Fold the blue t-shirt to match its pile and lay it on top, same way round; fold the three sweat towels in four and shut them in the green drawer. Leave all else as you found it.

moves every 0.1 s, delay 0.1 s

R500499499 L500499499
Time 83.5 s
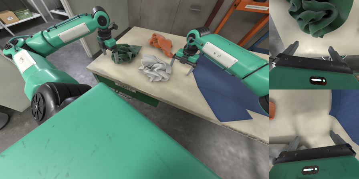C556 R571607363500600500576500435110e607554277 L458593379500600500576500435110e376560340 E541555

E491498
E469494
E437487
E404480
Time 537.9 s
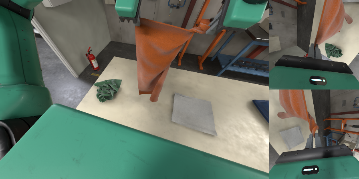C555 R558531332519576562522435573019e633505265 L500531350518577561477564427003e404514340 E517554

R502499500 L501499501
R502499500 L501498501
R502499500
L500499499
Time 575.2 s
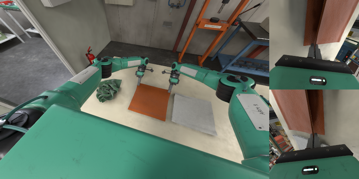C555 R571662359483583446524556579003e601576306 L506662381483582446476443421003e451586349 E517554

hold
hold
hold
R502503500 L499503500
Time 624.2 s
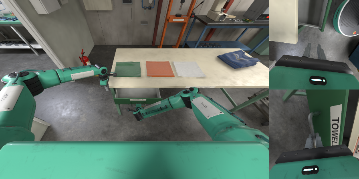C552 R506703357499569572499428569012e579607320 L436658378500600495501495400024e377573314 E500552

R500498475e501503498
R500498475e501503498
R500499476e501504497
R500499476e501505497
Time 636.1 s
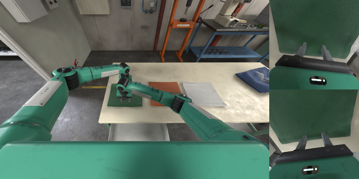C552 R479666349500600500600500501054e565617316 L477665390500600500400500499055e412580330 E500552

hold
hold
R500499499
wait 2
R500502499 L500501499
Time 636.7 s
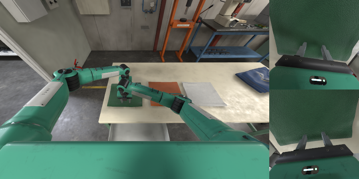C552 R479668349500600500600500501054e565617315 L477666390500600500400500499055e413581329 E500552

R500505499 L500504499
R501506499 L501505499
R501505499 L501505499500500500497
R501505499 L500505499500500500509
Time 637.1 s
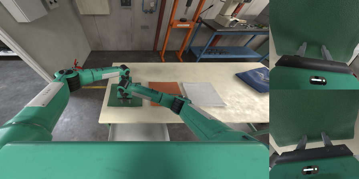C552 R479670349500600500600500501054e565618314 L477668390500600500400500499055e413582329 E500552

R500505499 L500505498
R500503499 L500504498
L500503499
hold
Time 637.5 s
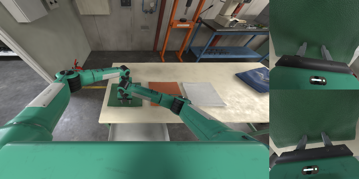C552 R479671349500600500600500501054e565619314 L477670391500600500400500499054e414584330 E500552

hold
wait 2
R500501499500500500497 L500502499500500500497
L500501499
L500501498500500500497
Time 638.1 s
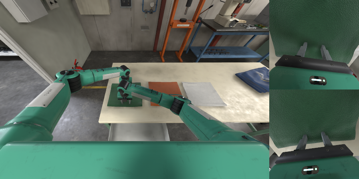C552 R479671349500600500600500501051e565619314 L477669391500600500400500499051e414584330 E500552

R501501499500500500497
L500501499500500500497
R501501499500500500497
L501501499500500500497
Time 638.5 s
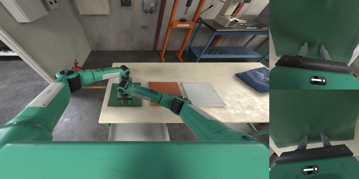C552 R479671349500600500600500501045e565619314 L477669391500600500400500499045e414583330 E500552

R500501499500500500497
L500501499500500500497
R500501499500500500497
L500501498500500499497
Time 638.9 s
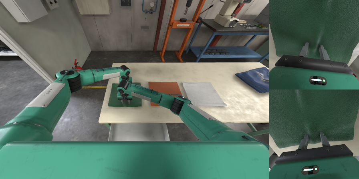C552 R479671349500600500600500501040e565619314 L477669391500600500400500499040e414583330 E500552

R501501499500500500497
L500501499500500500497
R500501499500500500497
L501501499500500500497
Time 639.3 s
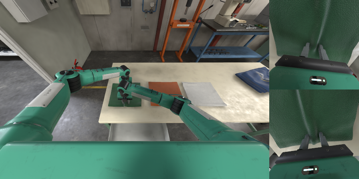C552 R479671349500600500600500501034e565619314 L477669390500600500400500499034e414583330 E500552

R501501499500500501497
L500501499500500500497
R500501499500500500497
L500501499500500500497
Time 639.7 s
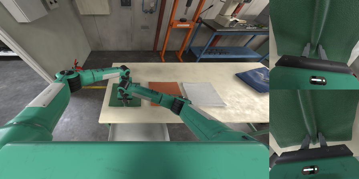C552 R479671349500600500600500501029e565619314 L477669391500600500400500499029e414583330 E500552

R500501499500500500497
L500501498500500500497
R501501499500500500497
L500501499500500500497
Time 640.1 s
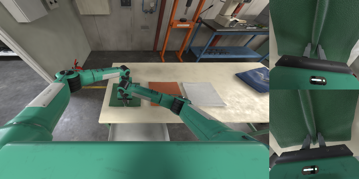C552 R479671349500600500600500501024e565619314 L477669390500600500400500499024e414583329 E500552

R501501499500500500497
L500501499500500500497
R500501499500500500497
L500501499500500500497
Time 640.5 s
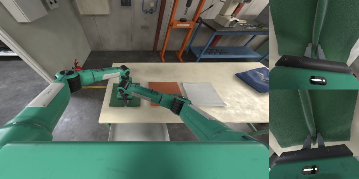C552 R479671349500600500600500501019e565619314 L477669390500600500400500499019e414583330 E500552

R501501499500500500497
L500501499500500500497
R501501499500500500497
hold
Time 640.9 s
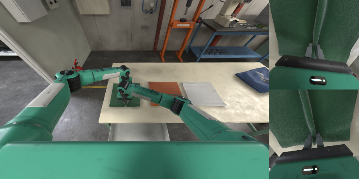C552 R479671349500600500600500501016e565619314 L477669390500600500400500499015e414583329 E500552

hold
R501501499500500500493 L500501499500500500493
hold
R501501499499500500495 L500501499500500500495
hold
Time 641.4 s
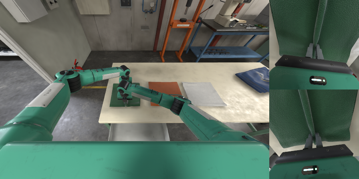C552 R479671349500600501600500501012e565619314 L477669390500600500400500499011e414584329 E500552

R501501499500500500495
hold
L500501499500500500496
hold
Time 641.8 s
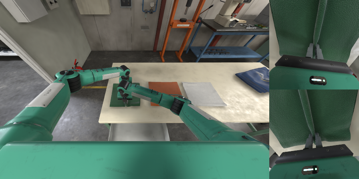C552 R479671349500600500600500501011e565619314 L477669391500600500400500499010e414584329 E500552

hold
R501492499 L500493499e501494502
R501484499 L500484499
R501479499 L500479499
R501478498e501490507 L500479499
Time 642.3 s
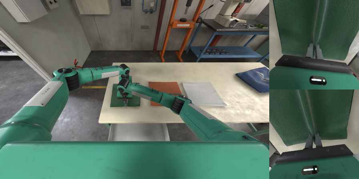C552 R479667348500600500600500501010e565618314 L477665390500600500400500499010e413581330 E500552

R500478499 L501479498
R500479499 L501479499
R500479498 L501479499
R501479498 L500479498
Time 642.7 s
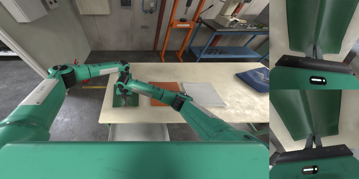C552 R479658348500600500600500501010e566614317 L478656390500600500400500499010e410576330 E500552

R500478498 L500478498
R500479498 L500478498
R500479497 L501479498
R501479497e502485510 L501479498e500488502
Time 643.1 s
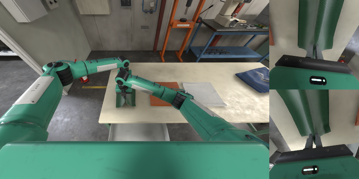C552 R479649348500600500600500501010e566612319 L477647389500600500400500499010e408572330 E500552

R501479498e504477514 L500478498
R501479498e504475514 L500478498
R500478498e504474514 L500479498
R500479497e504474513 L500479498
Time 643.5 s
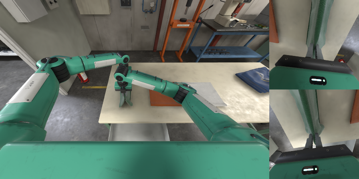C552 R479640347500600500600500501010e567603324 L477638389500600500400500499010e406566331 E500552

R500479497e503476511 L501478498
R501479498e502481508 L501479498
R501479498e501480508 L501479498
R500480498e502477508 L501480498
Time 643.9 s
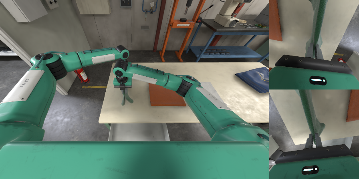C552 R479631347500600500600500501010e569593329 L477629388500600500400500499010e405562331 E500552

R500487498e502485505 L500487499
Re501494502 L500495499
hold
R501499499
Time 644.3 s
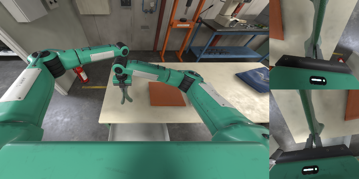C552 R479626347500600500600500501010e569586331 L477625388500600500400500499010e404559331 E500552

hold
hold
hold
R501499498
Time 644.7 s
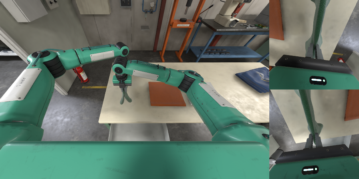C552 R479626347500600500600500501010e569586331 L477625388500600500400500499010e404559331 E500552

hold
hold
R500499498
hold
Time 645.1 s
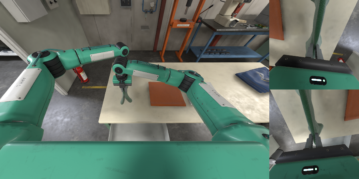C552 R479626347500600500600500501010e569586331 L477625388500600500400500499010e404559331 E500552

hold
hold
hold
hold
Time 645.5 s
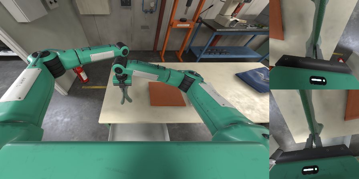C552 R479626346500600500600500501010e569586331 L477625388500600500400500499010e404559331 E500552

hold
hold
B498500500
B489498500
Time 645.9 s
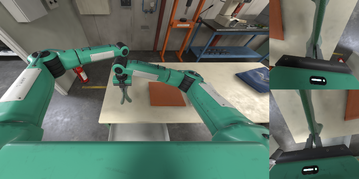C552 R479626346500600500600500501010e569586331 L477625388500600500400500499010e404559331 E500552

B476496501
B462494501
B452492501
B445491501
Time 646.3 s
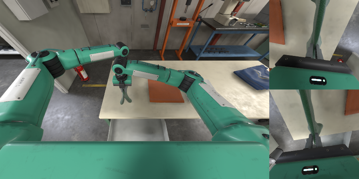C553 R479626345500600500600500501010e569586332 L478625387500600500400500499010e404559332 E500552

B442491501
B442491501
B448491501
B455492501
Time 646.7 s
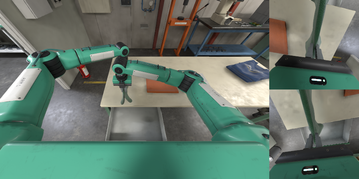C552 R479626347500600500600500501010e569586335 L477625388500600500400500499010e404559334 E500552

B465494501
B478497501
hold
hold
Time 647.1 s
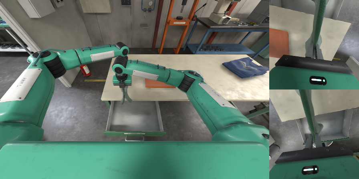C552 R479626348500600501600500501010e569586334 L477625389500600500400500499010e404560333 E500552

hold
hold
hold
hold
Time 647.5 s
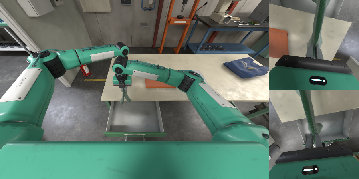C552 R479627346500600500600500501010e569586331 L477625388500600500400500499010e405559330 E500552

hold
hold
hold
hold
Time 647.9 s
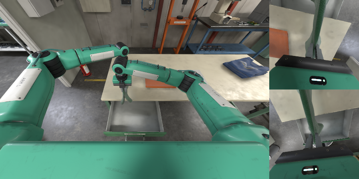C552 R479626346500600500600500501010e569586331 L477625388500600500400500499010e405559331 E500552

hold
hold
R507499496500494500500 L499499495500494500500
R514500494500488500500 L498500491500488500500
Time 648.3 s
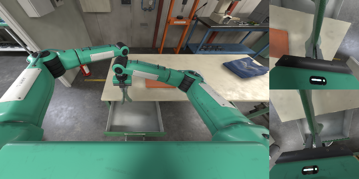C552 R479626346500600500600500502010e569586331 L477625388500600500400500498010e404559331 E500552

R517500493500486500500 L499501489500487500500
R517500493500486500500 L499500488500487500500
R516500493500487500500 L498500489500486500500
R516500493500487500500 L498500489500486500500
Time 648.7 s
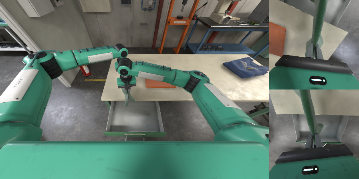C552 R486627344500600500597500523011e576586330 L476626383500600500403500478010e401560330 E500552

R516500493500486500500 L498501488500486500500
R516500494500486500500 L499500488500487500500e497500499
R516500495500487499500 L499500487499487500500e497498499
R516501495500487499500 L499500486499486500500
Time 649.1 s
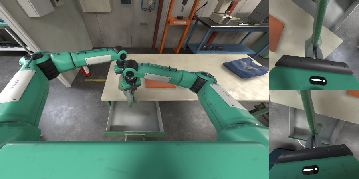C552 R493628341500600500591500543011e584586329 L476627379500600500409500458010e398560328 E500552

R516501496500486500500 L499500485500486500500
R515500496500486500500 L500500485500487500500
R516500496500487500500 L500500485500486500500
R515500496500487500500 L499500485500486501500
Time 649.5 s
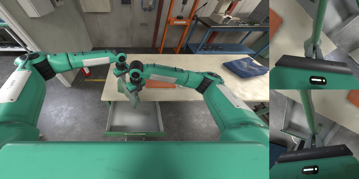C552 R500628340500600500580500560011e590585327 L475627373500600500420500440010e395560327 E500552

R515501497500486500500 L500500484500487501500
R515501497500486500500 L500500484500487500500
R513500498500487500500 L501500483500486500500
R513500499500487499500 L501500483500486500500e498500499
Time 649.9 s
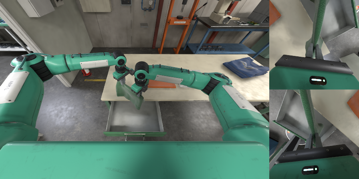C552 R506629339499600500565500576011e597584325 L475628366500600500435500424010e392560326 E500552

R513500498500486499500 L502501483499486500500e498500499
R513501498500486500500 L502501482499486500500e498501499
R513501499500486500500 L502500482500487500500
R513501499500487500500 L502500482500487500500
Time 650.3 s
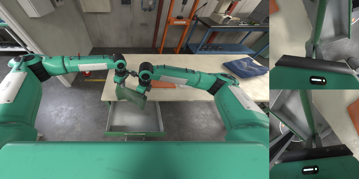C552 R512629339500600500548500588010e603582323 L476628359500600500452500412010e391560325 E500552

R511500499500487500500 L503500482500486500500
R510500499500486500500e509494497 L504500482500486500500
R509500500500486500500 L505500481500486500500
R509500501500487499500 L505501481500486500500
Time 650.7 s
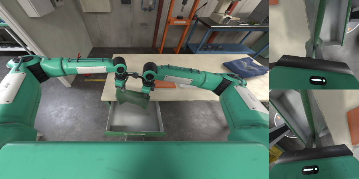C552 R517630339500600500528500596010e608580321 L477629351500600500472500404009e389561324 E500552

R510501500500487499500 L505501481500487500500
R509501500501487500500 L505500481499487500500
R508502500501487500500 L505502482500487500500e502501501
R508505500501489500500 L504505484501489500500
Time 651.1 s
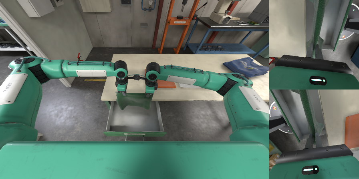C552 R521631340500600500506500600010e612579319 L480630342500600500494500400009e390562325 E500552

R505514499502494500500 L502513489502494500500
R501522498504498500500 L500522495503498500500
R500525498505500499500 L499526498504500500500
R500526498505500499500 L499527499505500500500
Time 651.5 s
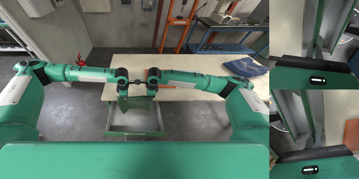C552 R522638340500600504500496600010e613581318 L481637340500600504500504400009e390565325 E500552

R500526499505500500500 L499526498505500500500
R501526499505501500500 L499526498505500501500
R501524500507501500500 L500525500507500500500e504511500
R501523502509501500500 L500524502510501500500
